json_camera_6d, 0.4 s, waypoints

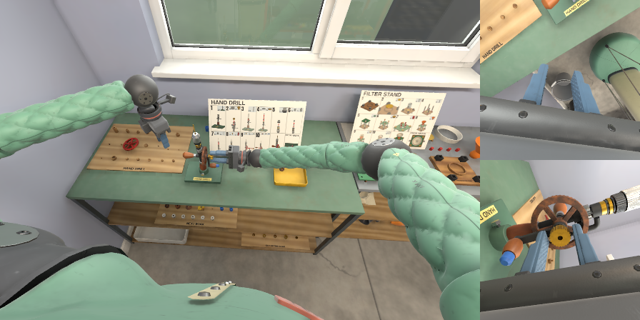R -124 -16 963, -100 -5 3, 1 -67 -74, 35. L -278 -68 761, 0 61 79, 66 60 -46, 34. Base. Camera 897, 0 -61 -79
{"right": {"position": [-0.124, -0.016, 0.963], "rotation": [-0.055, 0.737, -0.673, 0.008, -0.674, -0.739], "gripper": 0.035}, "left": {"position": [-0.278, -0.068, 0.761], "rotation": [0.751, -0.521, 0.406, 0.660, 0.595, -0.458], "gripper": 0.034}, "base": [0.000, 0.000, 0.000]}

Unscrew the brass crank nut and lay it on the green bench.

{"right": {"position": [-0.123, -0.016, 0.963], "rotation": [-0.055, 0.737, -0.674, 0.007, -0.675, -0.738], "gripper": 0.000}, "left": {"position": [-0.278, -0.068, 0.760], "rotation": [0.751, -0.521, 0.406, 0.660, 0.595, -0.458], "gripper": 0.034}, "base": [0.000, 0.000, 0.000]}
